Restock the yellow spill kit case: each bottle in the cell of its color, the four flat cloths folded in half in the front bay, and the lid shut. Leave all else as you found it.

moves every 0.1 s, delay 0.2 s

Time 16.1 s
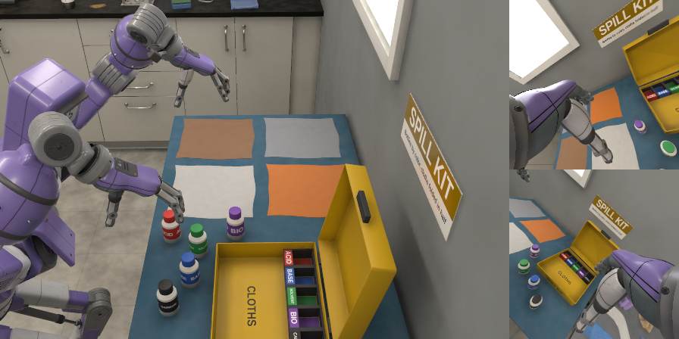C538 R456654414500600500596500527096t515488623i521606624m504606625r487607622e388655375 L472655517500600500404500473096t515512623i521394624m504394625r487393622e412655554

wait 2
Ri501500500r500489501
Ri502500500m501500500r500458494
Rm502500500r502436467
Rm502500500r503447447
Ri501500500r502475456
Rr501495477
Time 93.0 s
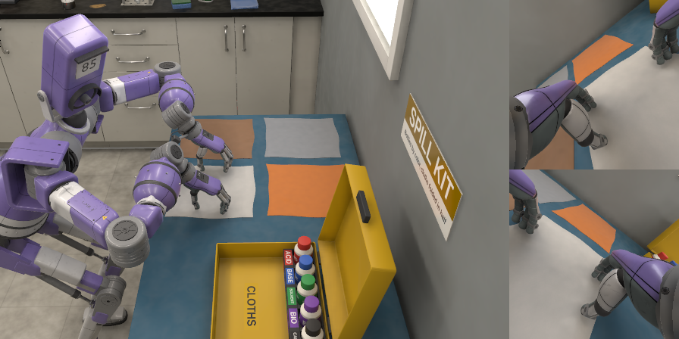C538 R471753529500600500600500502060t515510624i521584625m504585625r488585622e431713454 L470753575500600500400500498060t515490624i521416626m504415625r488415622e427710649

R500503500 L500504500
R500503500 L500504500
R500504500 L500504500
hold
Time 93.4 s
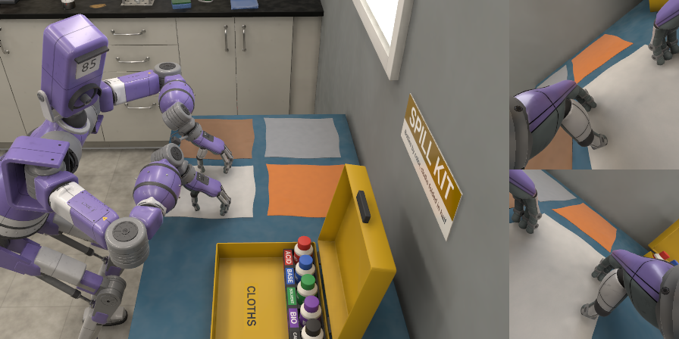C538 R471754529500600500600500502060t515510624i521584625m504584625r488585622e431714454 L471754575500600500400500498060t515490624i521416626m504416625r488415622e427710649

L500504500
R500504500
Ri500501500
Rm500501501
Rt500505500i500495500m500495501r500495500 Lt500495500i500504500m500505500r500505500
hold
Rr500495500 Lr500505500
R499503500t500505500i500495500m500495500r500495500 Li500505500m500505500r500505500
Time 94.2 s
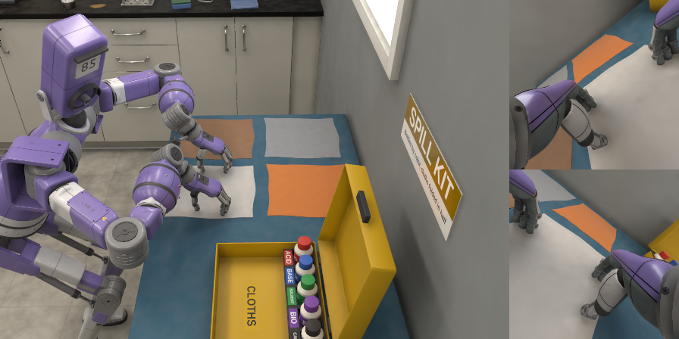C538 R471754529500600500600500502060t515509624i521584625m504584625r488584622e431715454 L471754575501600500400501498060t515491624i521416626m504416625r488415622e427711649

Rt500505500i500495500m501500500r500495500 Lr500505500
Rt500505500i500495500r500495500 L499503500t500499500m500505500r500505500
R499504500t500505500i500495500r500495500 Li500505500r500505500
Ri500495500r500495500 Lm500505500r500505500
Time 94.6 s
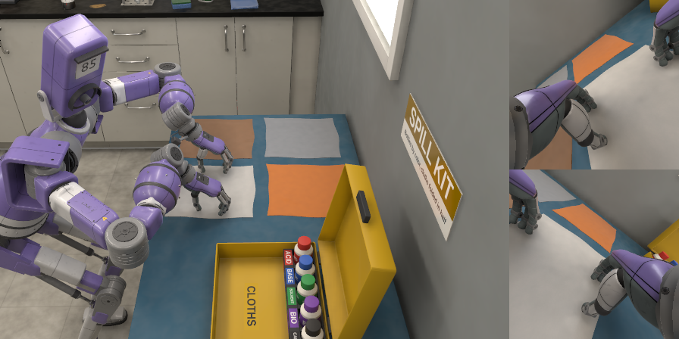C538 R471754529501600500600499502052t515513624i521577625m504583625r488577622e431715454 L471754575501600500400501498057t515490624i521418626m504418625r488422622e427711649

Ri500494500r500495500 L499504500i500505500m500505500r500505500
R499503500t500505500r500495500 Li500505500m500505500r500505500
Rt500505500i500498499r500495500 Li500505500m500505500r500505500
R499504500t500505500m499500500r500495500 Li500506500m500505500r500505500
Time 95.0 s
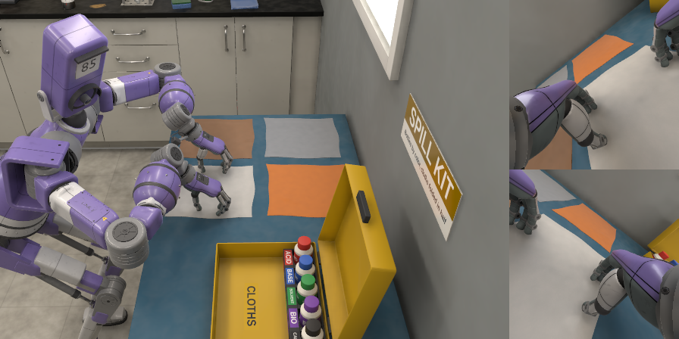C538 R471754529501600500600499502050t515515624i521575626m504583625r488571622e431715454 L471754575501600500400501498055t515490624i521420626m504421625r488428622e427711649

Rt500505500r500495500 Lm500501500r500505500
Rt500505500r500495500 Li500507500r500505500
R500503500t500505500i500501500r500495500 Li500507499r500505500
Rt500506499m500499500r500495500 Lt500498500i500503499r500502500
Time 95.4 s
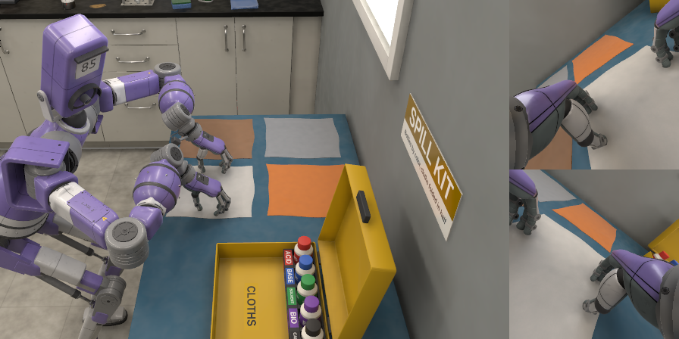C538 R471754529500600500600500502046t515518625i521573625m504584625r488565622e431715454 L471754575501600500400501498053t515490624i521423626m504422626r488434622e427711649

Rm501500500r500495500 Lt501485499i500511498m500505499r500492500
Rt500503499r499504500 Lt502471495i500517496m500508498
Rt501514497i500493499m500496500r500515500 Lt503461490i499520494m500513497r500493500
Rt502526493i499486497m500492499 Lt503465489i499517495m500514497r500501500
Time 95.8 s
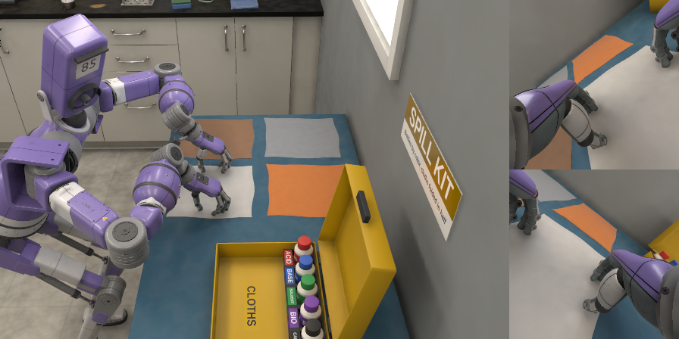C538 R470754529500600500600500502044t515520624i521573625m504585625r488559622e431715454 L471754575501600500400501498050t515489624i521427625m504421625r488437622e427711649

R500503500t504534488i499481495m500489498r500510500 Lt502479493i499513497m500513498r500507500
Rt503526490i499485496m500488499r500501500 Li500510498m500511499r500508500
R499503499i500488497m500489499r500496500 L499502500t501487495i500513496m500508499r500508500
Rt501508498i500490497m500491499r500494500 L500503500t502485494i500516495m500507499r500507500
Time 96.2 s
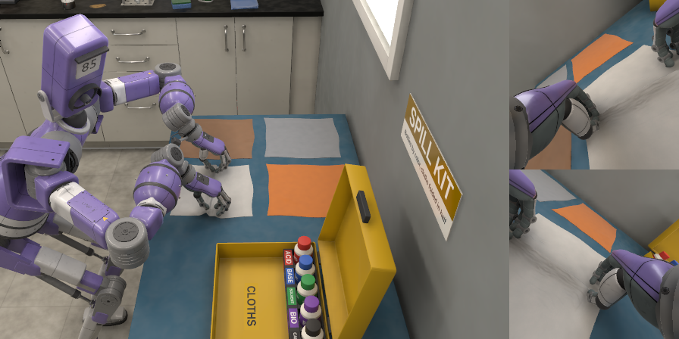C538 R471755529501600500600499502015t517542619i520562623m504580624r488573622e431715454 L471755575500600500400500498003t517457618i520443622m504435622r488433622e427711649

R499503500t501508498i500489497m500491499r500494500 Li499517494m501506499r500506500
R499503500t501509497i500488496m500493499r500495500 Lt502484493i499517494m501505500r500505500
R499503500t501510496i499486496m500494500r500495500 Lt502482492i499518493m500505500r500504500
R500504500t502511495i499485495m500494499r500496500 Li501520492m500505499r500504500
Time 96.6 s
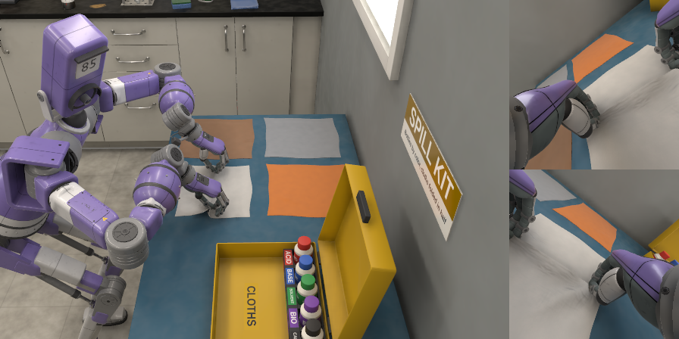C538 R471755529500600500600500502000t517552616i521558623m504570623r488568622e431715454 L471755575501600500400501498000t517456619i520444624m504444622r488442622e427711649

Rt502512494i499484494m500496499r500496500 Lt504480491m500505498r500504500
Rt502513494i500484494m500496500r500497500 L499504502i503521492m501506499
R499504500i499483494m500497500r500497500 Lt505479490m501506498r500502500
R501500500500500500500t499484507i500503501m500504503 L501501500500500500500i502522491r500502500
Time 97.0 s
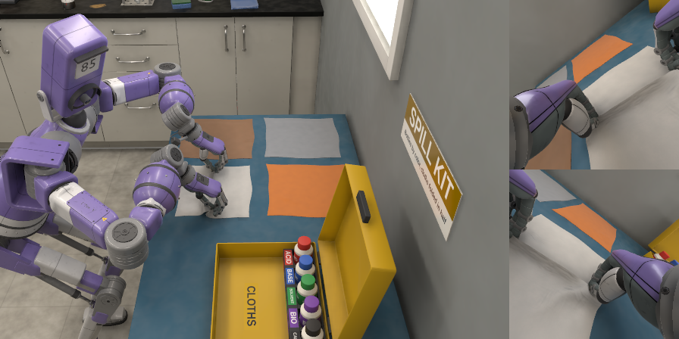C538 R471755529501600500600499502000t516552617i520558624m504563622r488563622e431715454 L471754575501600500400501498000t514457620i516444625m504446623r488447622e427711649

Rt499488507i500499501m500500503r500494500 Lt503478489i498523490m500506497r500503500
Rt500490506i501498501 Lm500504499
R500501500t500498503m500497501r500494500
Rt500503501i500496500m500495500r500494500 L500501501t504478489i498523490m500503500r500502500
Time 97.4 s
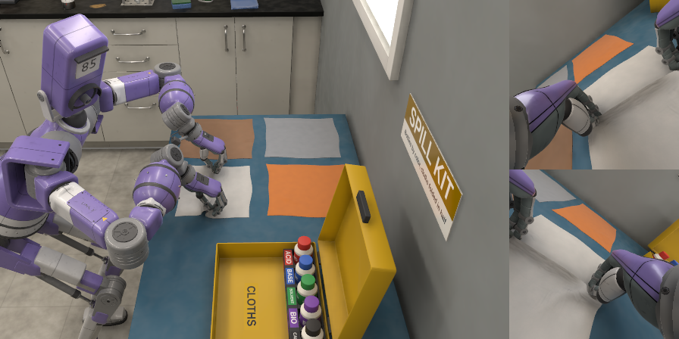C538 R471755529501600500600499502001t515544622i521557624m504564624r488559622e431715454 L471754575501600500400501498000t515455620i523446625m505451621r488450622e427711649

Rt500504500i500495500m500495500r500494500 Lm500503499
Rt500504500i500495500m500494500r500494500 Lt505477489i498524490m500504499
Ri500494499m500494499r500495499 Lt505476488i498525489
R500502500t500504499i500493498m500499499 Lm500504498
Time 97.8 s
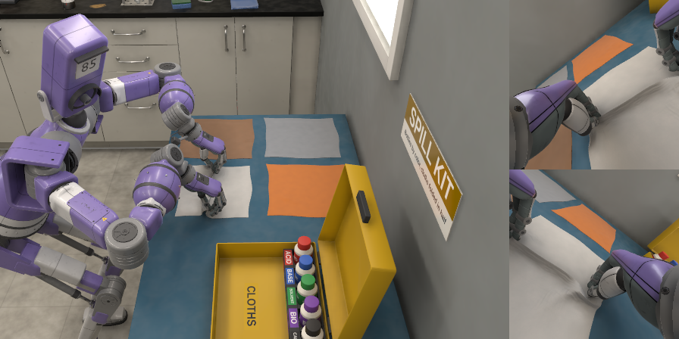C538 R471754529501600501600499502000t515543625i521554626m504560626r488551622e431715454 L471754575501600499400501498000t514455621i521446626m504452622r488452622e427711649

R499500500t501514496i499490497m500494498 L500499500t505474486i497525488m500505498
R500497500t503527488i498483493m500492496 L500497500
R500494500t505538480i496477489m500488495 L500495500
R500492500i498476489 L500494500i496525488
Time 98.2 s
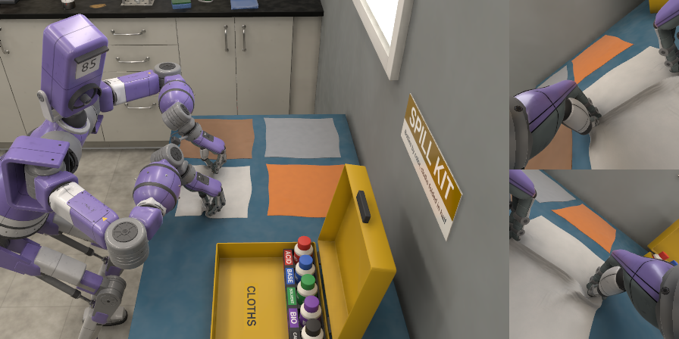C538 R471754529501600500600499502000t515544625i522552626m504557625r488547621e431715454 L471754575501600500400501498000t515455621i522447626m504453622r488453622e427710649

R500493500500500501500i501475488 L500494500500500501500
R501493500t507530484i498479490m502492496r500502501 L500495500
R501494500t505510495i499500499m501502499r499510502 L501495500
R500493500t503476503i501521502m500514501r498528503 L500495500
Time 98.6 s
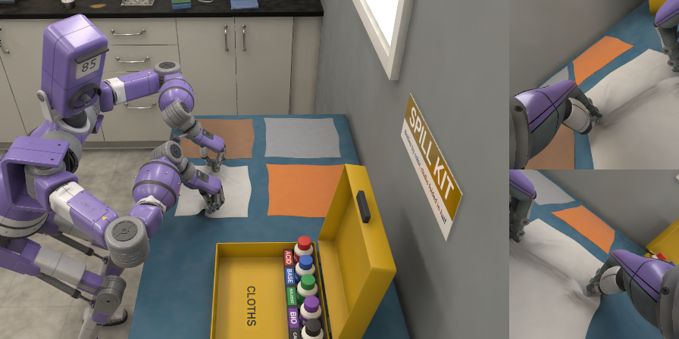C538 R471752529500600500600500502000t512550623i521548625m503555625r488547621e431713454 L471752575500600500400500498000t515454621i523447626m504453623r488453622e427709649

R499493500t504464502i500531501m500524501r499534500 L500494500t505475487
R500494500t503461502i502531501m500521501r500527499 L500495500
R500496500t501474499i500520499m501517500r502513498 Lm501505498
Rr501506499
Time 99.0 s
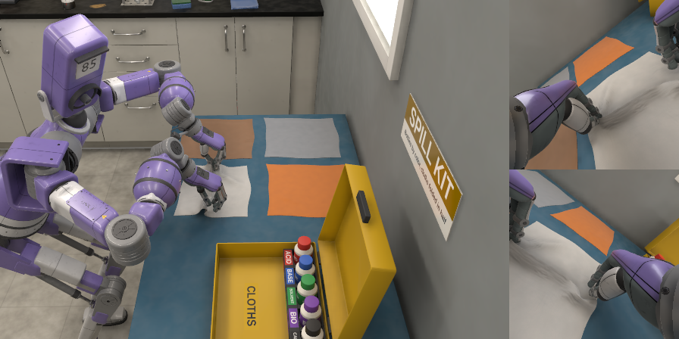C538 R471749529500600500600500502016t514535625i521564627m503567625r486570624e431712455 L471750575500600500400500498000t515454621i523447626m504453623r488453622e427708648

R500500500i499503499 Lt505475486i495526487m501506497
hold
hold
R495502501499500500500
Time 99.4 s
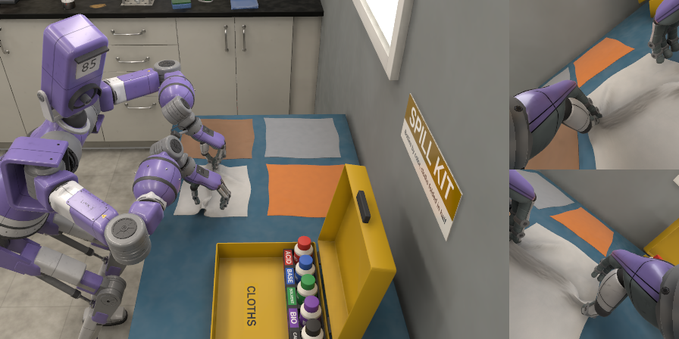C538 R471748529500600500600500502059t515510624i522584626m504584626r487585622e432712455 L471749575500600500400500498000t515453621i523447626m504453623r488453622e427708648

R491503501499500499500
R489503502
R490504501500501499500
R493507501
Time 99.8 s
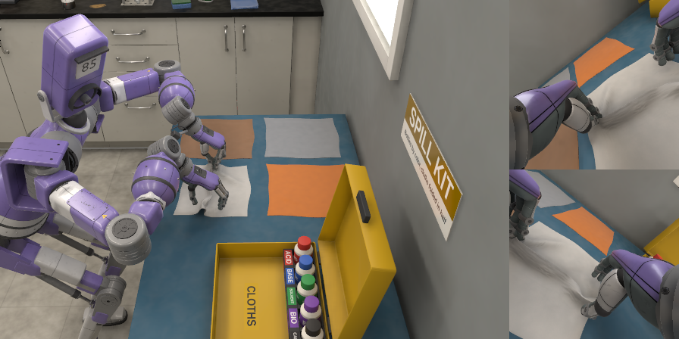C538 R469749529501600499600499502060t515509624i521584626m504584626r487585622e432712455 L471749575500600500400500498000t514453621i523447626m503453623r488453622e427708648

R496510500
R499511500
R500511500
R500507500
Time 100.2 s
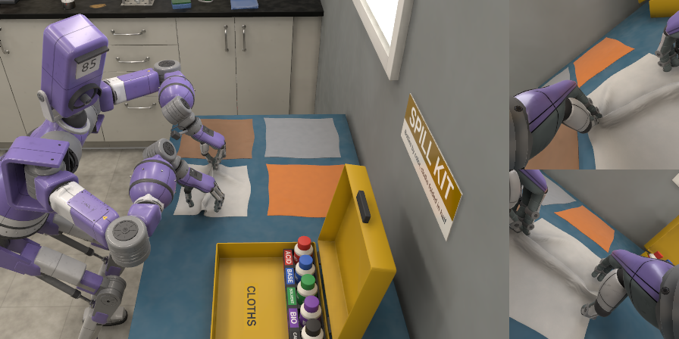C538 R466752530501600500600499501060t515509624i521584626m504584626r487585622e431714455 L471749575500600500400500498000t514453621i523447626m503453623r488453622e427708648

R500503500
hold
hold
hold
R500501500
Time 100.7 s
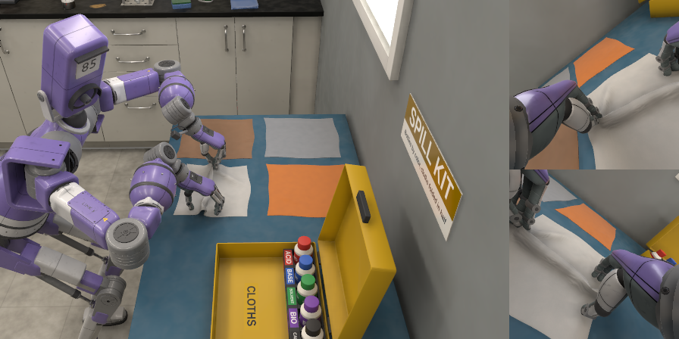C538 R466754530501600500600499501060t515509624i521584626m504584626r487585622e431715455 L471749575500600500400500498000t514453621i523447626m503453623r488453622e427708648

hold
R500502500
R500502500
R500503500
Rt500498500i500502500m500503500r500502500
R500502500t500491500i500508500m500509500r500507500
Rt501484500i500513500m500517500r500513500
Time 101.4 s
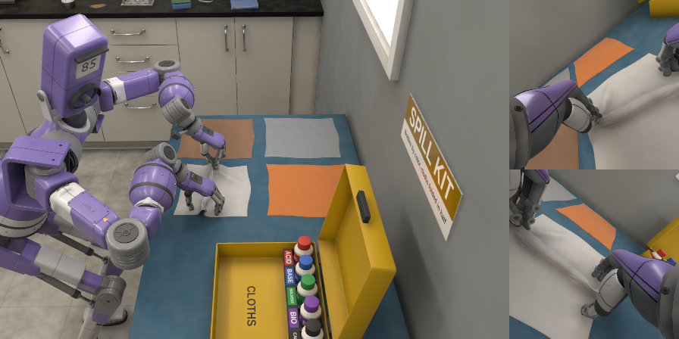C538 R466754530501600500600499501060t515509624i521584626m504584625r487585622e431716455 L471749575500600500400500498000t514453621i523447626m503453623r488453622e427708648

Rt501476498i500515500m500525499r500516500
Rt501474494i500511499m500527497r500515499
R500501500t501481493i500508498m501523496r500509499
Rt500496499m501514497
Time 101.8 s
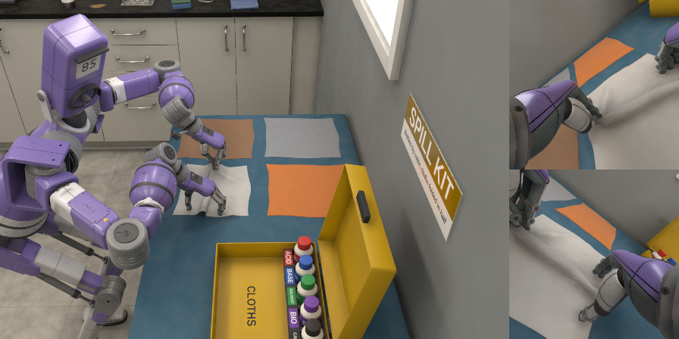C538 R466754530501600500600499501086t515496625i521597626m504597625r487598622e431716455 L471749575500600500400500498000t514453621i523447626m503453623r488453622e427708648

R500501500t501505502i500505498m500497501
Rt500508504i500506498m499490503
Rt499505502i500507498m499489503
Ri500507497
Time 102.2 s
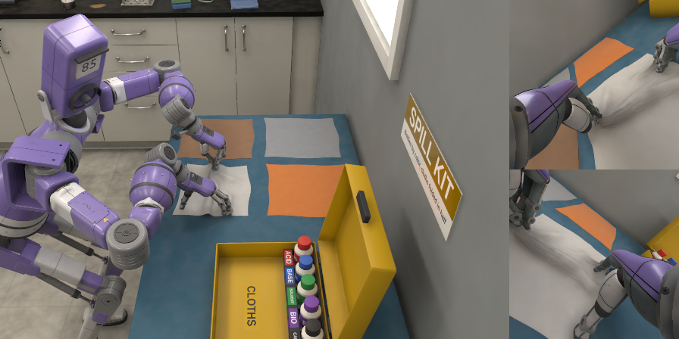C538 R466755530501600500600499501096t516482621i521601626m505618622r487606621e431716455 L471749575500600500400500498000t514453621i523447626m503453623r488453622e427708648

R500502500t499502501i500503499m500495501
Ri500499501m500495501
Rm500494501
Rt499503501m500493501
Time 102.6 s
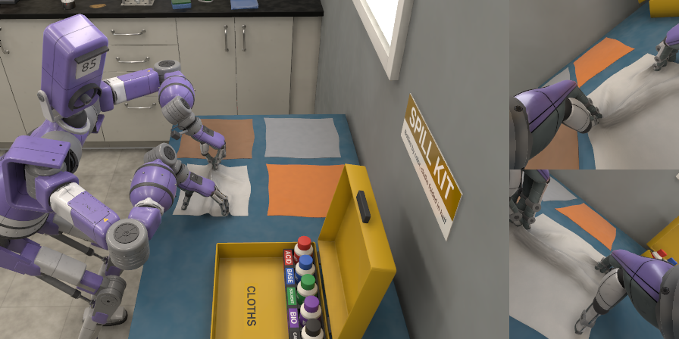C538 R466755530501600500600499501096t516486622i521608623m504610625r487606621e431716455 L471749575500600500400500498000t514453621i523447626m503453623r488453622e427708648

hold
Rm500493501
Rt499504501m500493501
Rm500493501
R500499500500500500500
R501495499t499504501m500493502
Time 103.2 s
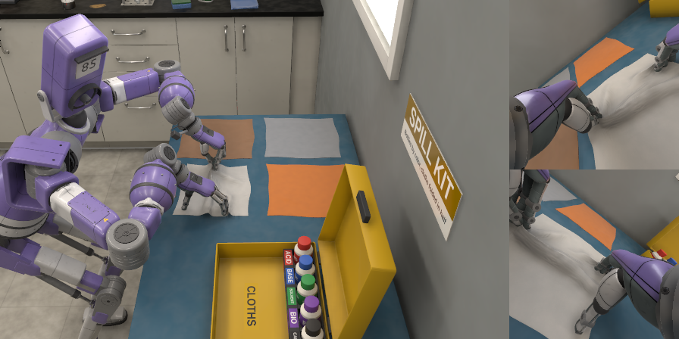C538 R466755530502600500600498501096t515487623i521606624m504608625r487606621e431716455 L471749575500600500400500498000t514453621i523447626m503453623r488453622e427708648

R502490499500499500500
R504487499t500499500m500502500
R506487499m500505499
R509488499501500500500
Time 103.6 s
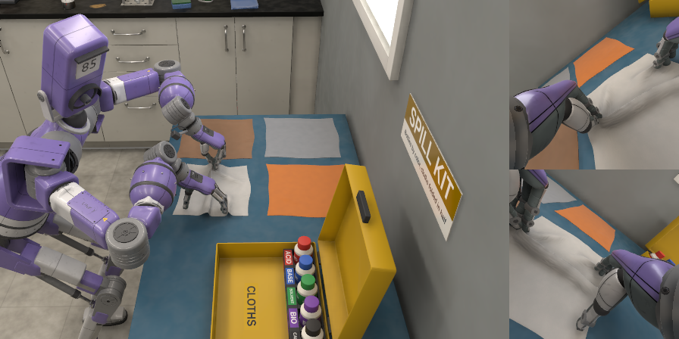C538 R467752530502600499600498502096t514490624i521606624m504601626r487606621e431715455 L471749575500600500400500498000t514453621i523447626m503453623r488453622e427708648

R509490499
R507494499
Rt500499500
hold
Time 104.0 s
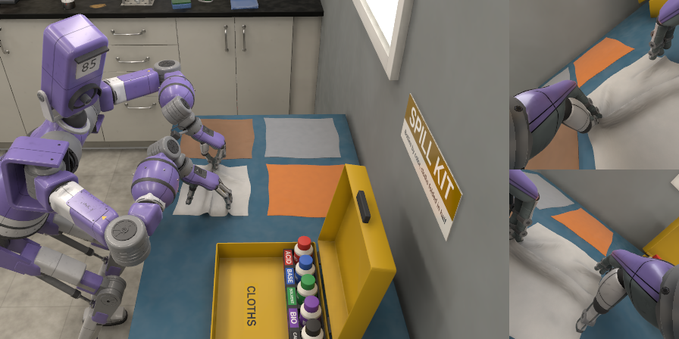C538 R470748529501600500600498502096t515488623i521606624m504606625r487606621e431713455 L471749575500600500400500498000t514453621i523447626m503453623r488453622e427708648

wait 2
Rr500499501
Ri501500500m501501500r500479501
Ri502500500r501447486
Ri502500500m502500500r502439460
Rr503457447
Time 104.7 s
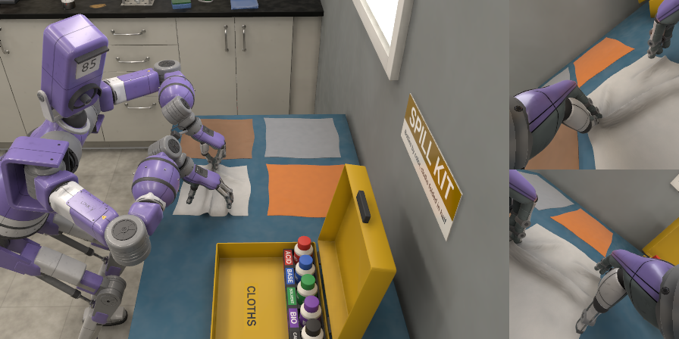C538 R471747529502600500600498502096t515488623i521606624m504606625r487602622e431713455 L471749575500600500400500498000t514453621i523447626m503453623r488453622e427708648

Rm501500500r502484458
hold
hold
hold
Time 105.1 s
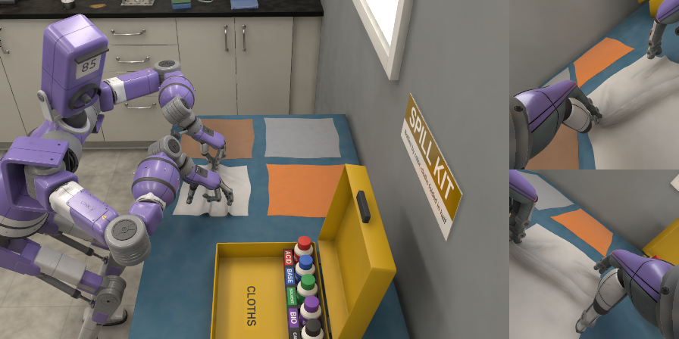C538 R470747529502600500600498502096t515488623i523606624m506606625r490540573e431713455 L471749575500600500400500498000t514453621i523447626m503453623r488453622e427708648

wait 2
Rt500507501i500494501m500498500
R500499501t500512501i500488501m500492500
R500501501t500516501i500485501m500488500
R500503500t500513500i500487500m500488500
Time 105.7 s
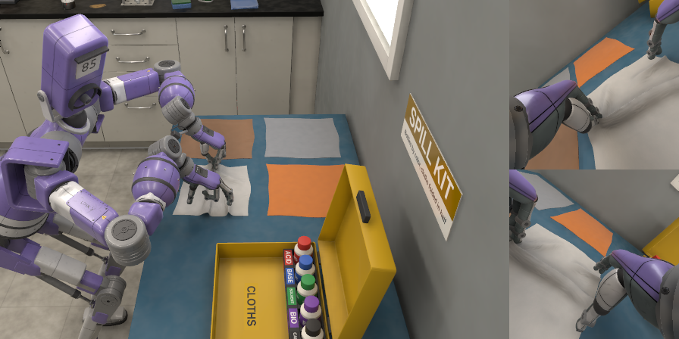C538 R470747529502600500600498502096t515491624i523602625m506605625r490540567e431713455 L471749575500600500400500498000t514453621i523447626m503453623r488453622e427708648

R500506500t500506500i500495500m500488500
R500506500t500506500i500495500m500489500
R500506500t500507500m500498500r500500499
R500506500t501519499i500490500m500496500r500500497
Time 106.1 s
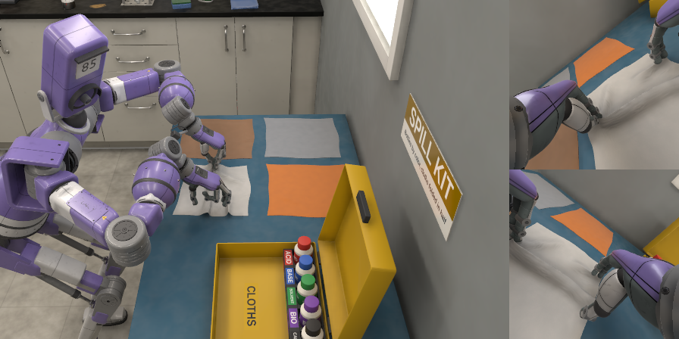C538 R470749529501600500600498502069t515505624i523588625m506590625r490540567e431713455 L471749575500600500400500498000t514453621i523447626m503453623r488453622e427708648

R500506500t500503500i500498500m500498500r500500499
R500506500t500497500r500500501
R500505500
R500505500r500500501
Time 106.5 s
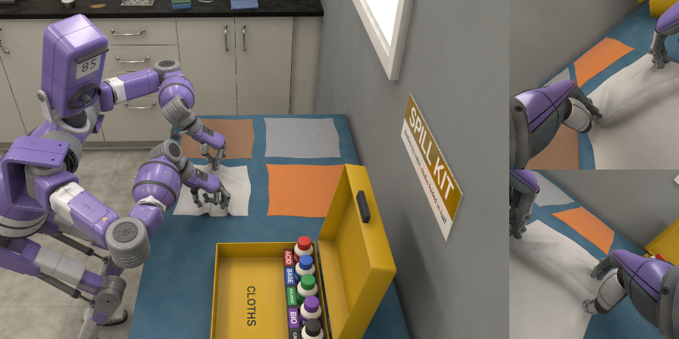C538 R471751529502600500600498502053t515516624i523582625m506585625r490540565e431715455 L471749575500600500400500498000t514453621i523447626m503453623r488453622e427708648

R500504500
R500503500
hold
hold
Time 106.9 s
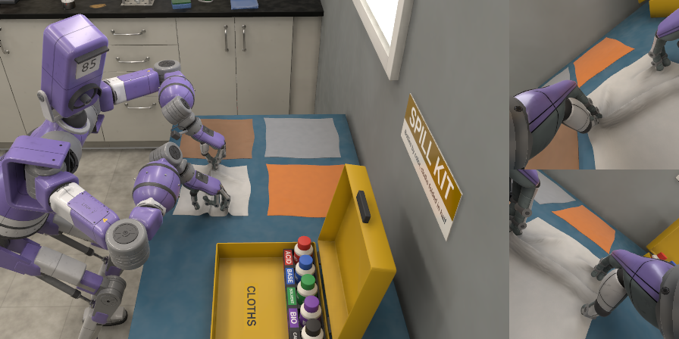C538 R471753529502600500600498502060t515510624i523584625m506585625r490540566e431716455 L471749575500600500400500498000t514453621i523447626m503453623r488453622e427708648

R500500500
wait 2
R500502500
R500503500
R500504500
R500503500
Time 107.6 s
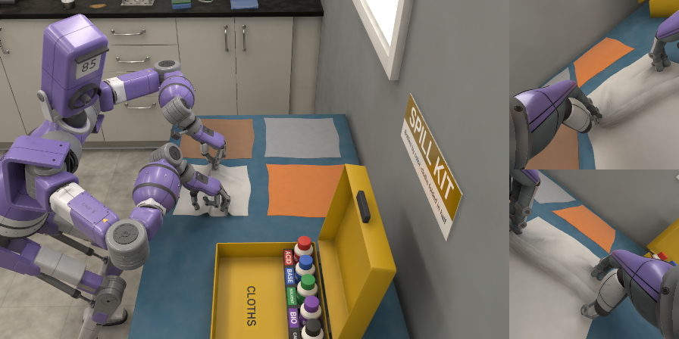C538 R470754529501600500600499502060t515510624i523584625m506585625r490540566e431716455 L471749575500600500400500498000t514453621i523447626m503453623r488453622e427708648

R500503500
R500504500
hold
Rt500503500i500497500m501497500
Rt501508500m500497500r500500499
Rt501519499i500491500m500491499r500500497
R500503500t502531495i499487499m500486497
